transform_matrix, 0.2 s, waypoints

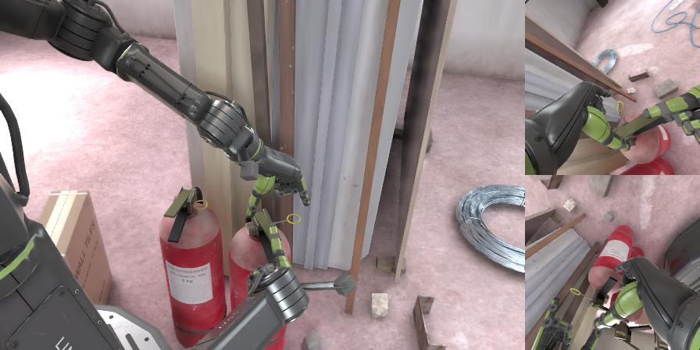R 464 -42 401, 51 86 -8, -2 -8 -100, 73, tips 15 -14 122, 15 103 124, 6 44 73, -10 41 64, -22 39 58. L 521 14 451, 0 1 -100, -95 32 0, 69, tips 15 10 123, 15 -104 124, 6 -44 74, -10 -40 66, -22 -39 60. Camera 77 -519 1060, 48 63 -61, 80 -60 1
right matrix: 0.862 -0.023 0.506 0.464 -0.506 -0.076 0.859 -0.042 0.019 -0.997 -0.078 0.401; gripper: 0.073; thumb: 0.015 -0.014 0.122; index: 0.015 0.103 0.124; middle: 0.006 0.044 0.073; ring: -0.010 0.041 0.064; little: -0.022 0.039 0.058
left matrix: -0.321 -0.947 0.002 0.521 -0.947 0.321 0.013 0.014 -0.013 0.003 -1.000 0.451; gripper: 0.069; thumb: 0.015 0.010 0.123; index: 0.015 -0.104 0.124; middle: 0.006 -0.044 0.074; ring: -0.010 -0.040 0.066; little: -0.022 -0.039 0.060

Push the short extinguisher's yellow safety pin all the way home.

right matrix: 0.862 -0.023 0.506 0.465 -0.506 -0.075 0.859 -0.042 0.019 -0.997 -0.076 0.405; gripper: 0.067; thumb: 0.015 -0.009 0.124; index: 0.015 0.103 0.125; ring: -0.010 0.040 0.065; little: -0.022 0.039 0.060
left matrix: -0.321 -0.947 0.002 0.521 -0.947 0.321 0.013 0.015 -0.013 0.002 -1.000 0.451; index: 0.015 -0.103 0.124; little: -0.021 -0.039 0.059
